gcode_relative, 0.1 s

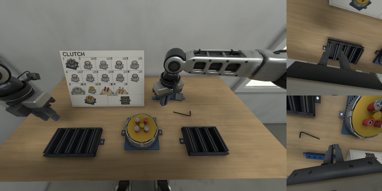R 404 -97 957, 1 0 -100, -35 94 0, 8. L 310 360 982, 0 0 -100, 0 -100 0, 30. Base. Head 0 47. Camera 120 0 1310, 68 0 -73, 0 -100 0

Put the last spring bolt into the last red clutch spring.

T1 G91 G1 X-16.3 Y16.6 Z5.5 A0.0 B0.1 C11.4 S0.0
